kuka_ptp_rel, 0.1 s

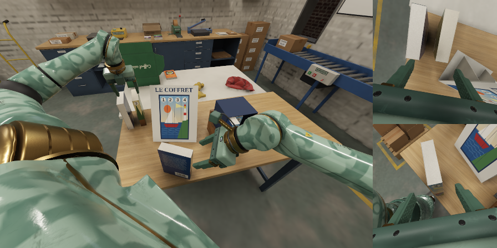R joints 84 6 -89 101 -103 64 -42, 309 165 211, -25 59 -77, 91 41 1, 80. L joints 132 101 -115 99 -143 118 15, 334 619 249, 11 15 -98, 84 -55 1, 80. Torso joints 404. Base. Head 41 46. Camera 106 52 582, 53 46 -71, 65 -76 0

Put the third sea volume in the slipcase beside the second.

R: PTP_REL {A1 -0.01, A2 0.11, A3 0.01, A4 0.11, A5 0.00, A6 -0.02, A7 0.00}
L: PTP_REL {A1 -1.00, A2 -1.58, A3 -0.13, A4 -6.29, A5 2.01, A6 -2.34, A7 -3.00}
